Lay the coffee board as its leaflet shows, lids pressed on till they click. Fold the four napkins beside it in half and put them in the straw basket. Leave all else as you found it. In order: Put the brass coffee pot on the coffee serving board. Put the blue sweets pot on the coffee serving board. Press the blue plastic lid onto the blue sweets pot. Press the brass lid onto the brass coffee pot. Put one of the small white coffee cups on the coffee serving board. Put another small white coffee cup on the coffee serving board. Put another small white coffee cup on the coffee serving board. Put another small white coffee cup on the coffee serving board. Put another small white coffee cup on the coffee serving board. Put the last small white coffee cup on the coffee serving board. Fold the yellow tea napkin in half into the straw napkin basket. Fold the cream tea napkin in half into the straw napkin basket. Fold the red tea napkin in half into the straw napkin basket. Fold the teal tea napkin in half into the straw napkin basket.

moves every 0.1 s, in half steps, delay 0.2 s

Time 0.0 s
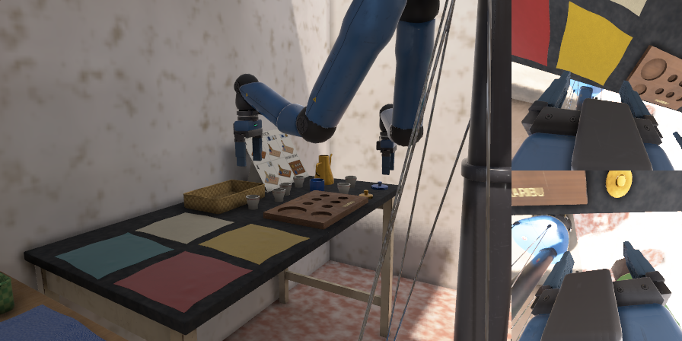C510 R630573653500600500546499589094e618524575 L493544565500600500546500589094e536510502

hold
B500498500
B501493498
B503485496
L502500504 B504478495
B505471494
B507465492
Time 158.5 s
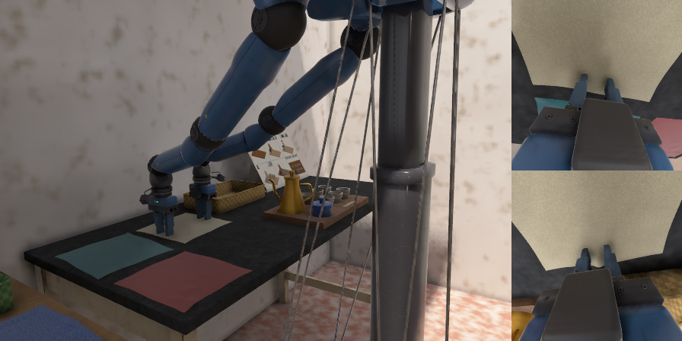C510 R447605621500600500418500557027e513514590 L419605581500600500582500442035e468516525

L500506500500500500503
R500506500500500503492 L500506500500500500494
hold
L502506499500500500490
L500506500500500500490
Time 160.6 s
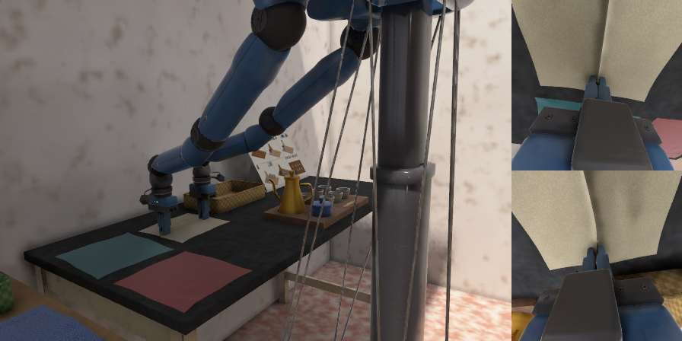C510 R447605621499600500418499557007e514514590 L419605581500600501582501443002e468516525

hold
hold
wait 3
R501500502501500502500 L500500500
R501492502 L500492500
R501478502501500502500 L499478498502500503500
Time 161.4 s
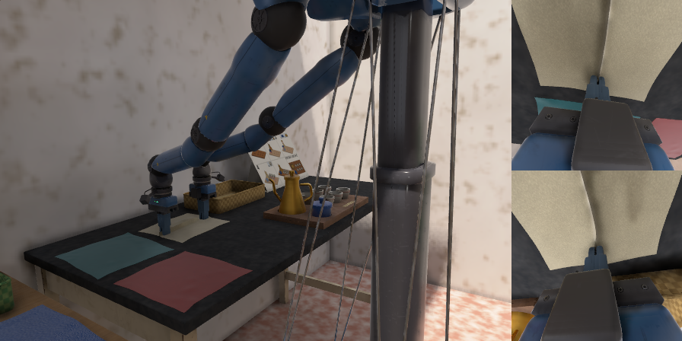C510 R447605621499600500418499557002e513514590 L419605581500600501582501443002e468516525

R500466500502500503500 L500464497
R503460498504500505500 L503458498502500506500
R503458498504500505500 L502458499502500506500
R502458499504500505500 L500460497502500503500
R498460501504500505500 L499458498502500503500
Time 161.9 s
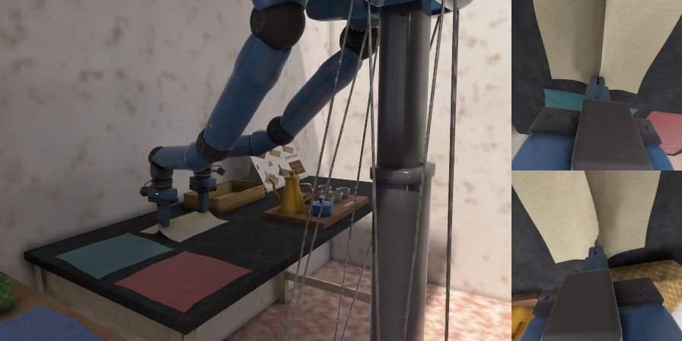C510 R447598621495600502418495557002e520522587 L419597581496600503582505442002e472523520

R498462501502500503500 L498460501504500505500
R500460503502500503500 L498460501504500505500
R500458503504500505500 L497458502505500506500
R497458502506500508500 L495456504504500509500
R492458506508500511500 L491456504505502511500
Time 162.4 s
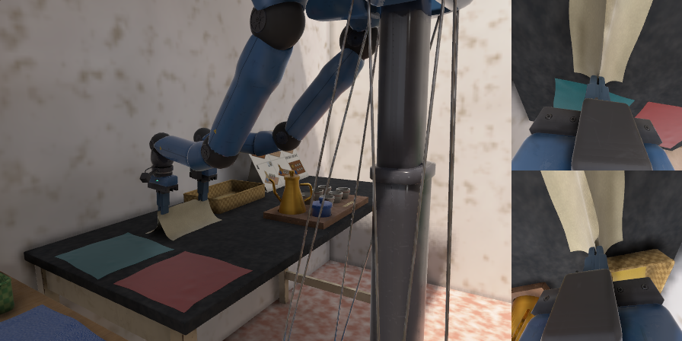C510 R447586621491599505418490557002e524526584 L419586581492599506581510443002e476527517

R492456509509502513500 L487456509509502513500
R487456509511502515500 L484458512511502515500
R484458512511502515500 L482458513511502515500
R479458515511502515500 L477458517511500515500
R474458519512502516500 L471458521510500517500
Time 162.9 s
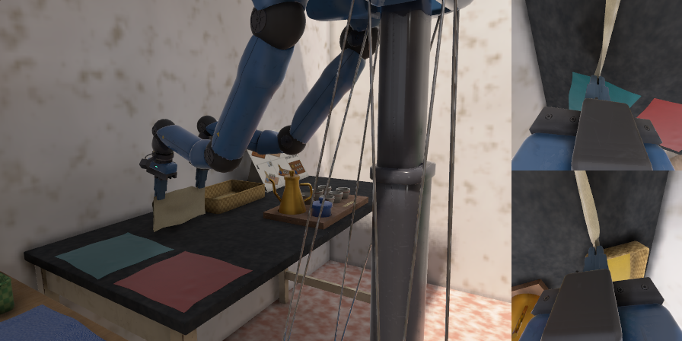C510 R444574623480597513421476556002e528529583 L416574583481597514579524443002e478529515

R467462526512502516500 L465462526510502517500
R462464530512500516500 L460466530512502516500
R458466531512500516500 L456468532511502515500
R456470532512502513500 L455468533511500515500
R459470532512502513500 L458470531511500515500
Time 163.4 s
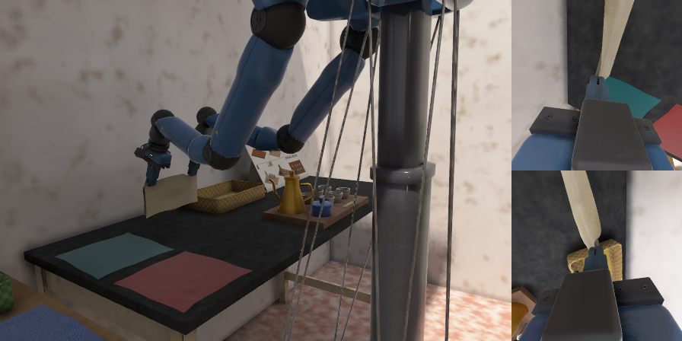C510 R436563629466591524427458554002e527528583 L407563590467591525573541445002e477528516

R463470527511502515500 L461472528511502515500
R473476520508502511500 L471478518508502511500
R485486513505500506500 L482484513506500508500
R493492508 L492492506
R498496501501500502500
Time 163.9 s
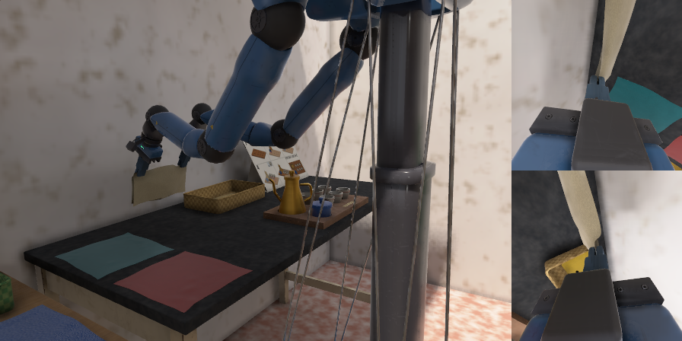C510 R426556637457584532433446550002e522524585 L396556598457584533567554449002e473524519

R500500500
hold
hold
hold
hold
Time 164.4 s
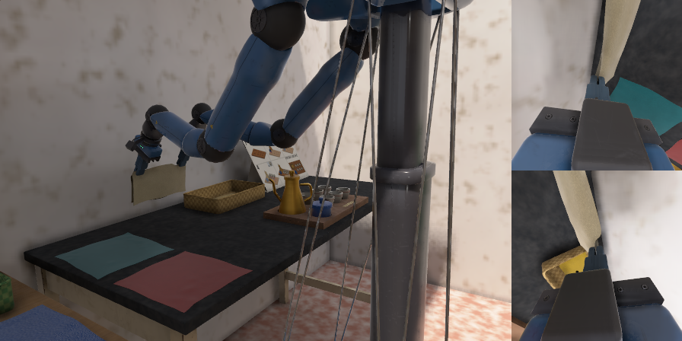C510 R425556637455583533433445550002e522524585 L396556598456584533567555449002e473523520

hold
hold
hold
hold
B500498500
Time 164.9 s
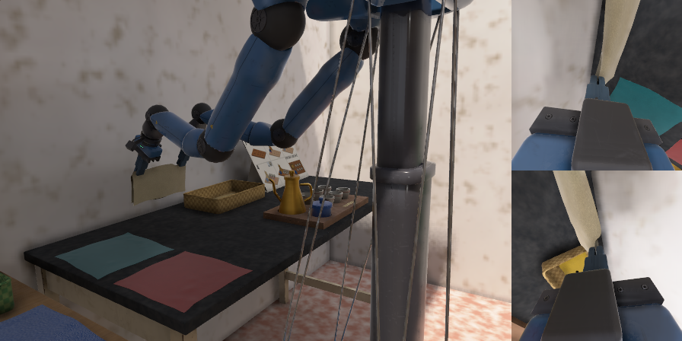C510 R425556637455583533433445550002e522524585 L396556598456584533567555449002e473523520

B500491500
B500481500
B500471500
B499463500
B499455499
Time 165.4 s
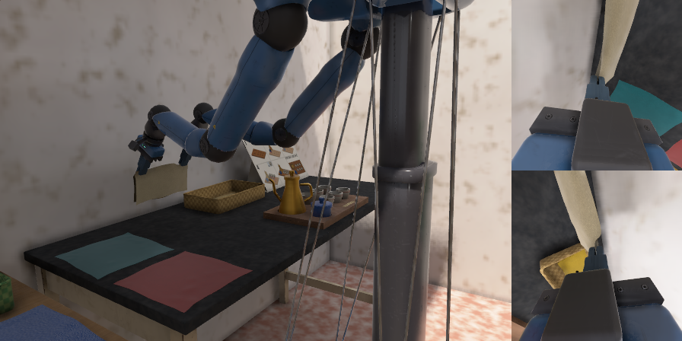C510 R428556641456583533433445550002e524524589 L398556602457584534567555450002e475523523

B500449499
B500445500
B499442500
B499441500
B500441500
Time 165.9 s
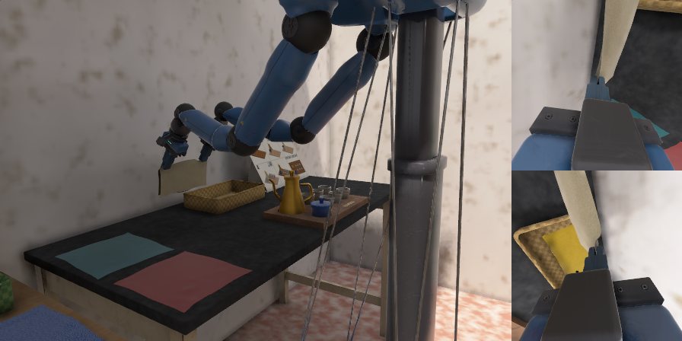C510 R445556664456583533433445550002e540524609 L416556625457584533567555449002e490523543

B500442499
B499445499
B499449500
B500455500
R499498496 B500463499
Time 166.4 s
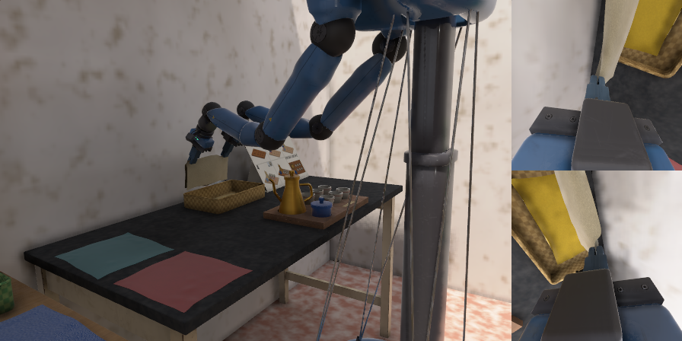C510 R465556690455583532433445550002e560524635 L436556651456584533566555449002e510523570

B500472499
B499480500
B500489501
hold
hold
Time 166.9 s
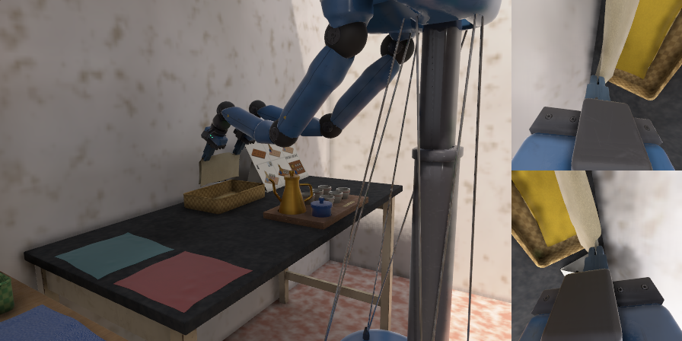C510 R476556704455583532433445550002e572524650 L446556665456584533566555449002e522523585

hold
hold
hold
hold
B500500500
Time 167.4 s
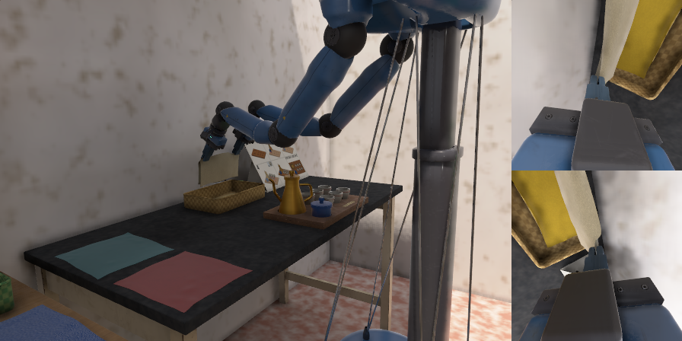C510 R475556703456583533433445550002e572524651 L445556664457584533567555449002e522523585

hold
hold
hold
hold
hold
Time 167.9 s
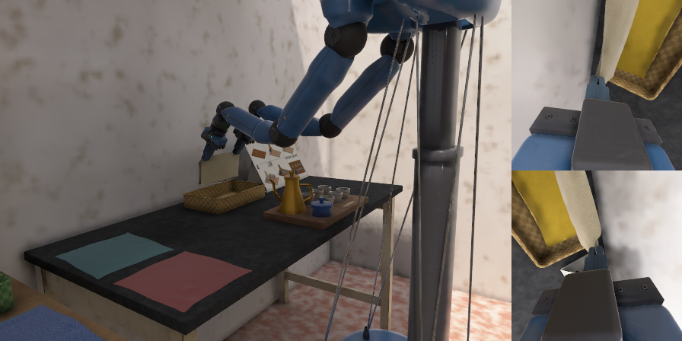C510 R475556703456583533433445550002e572524651 L445556664457584533567555449002e522523585

hold
R497504502 L497504502
R491510504 L491510504
R482518509501500502500 L482518509501500502500
R475526513502500503500 L474526512502500503500
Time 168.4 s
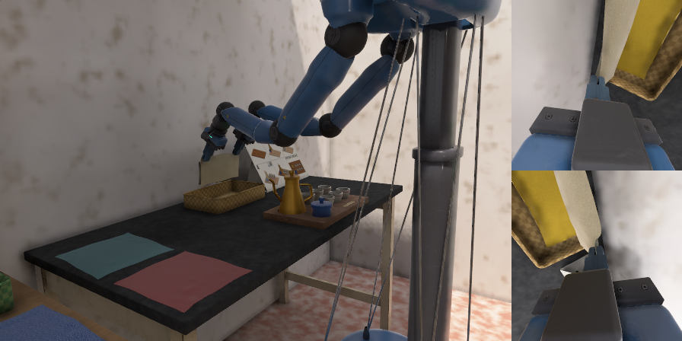C510 R474557703456583533433445550002e572524651 L445556665457584533566555449002e522523585

R472530516502500503500 L471530514502500503500
R472532516502500503500 L472532516502500503500
R478534514 L477532512
R484534509 L483536507
R492536503500500500500 L494536502
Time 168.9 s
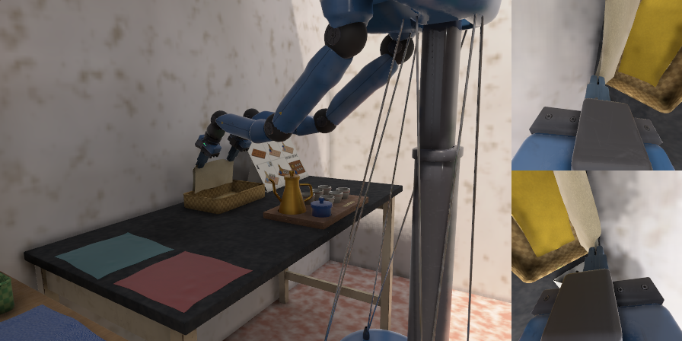C510 R467565707454582534434443549002e567519653 L438565668455582534565557450002e518519588

R503536498499500498500 L503536498499498498500
R511532492498500497500 L511532492498500497500
R516528488496500495500 L514526489496500495500
R518526487496500495500 L518526487496500495500
R518524487496500495500 L519524486496500495500
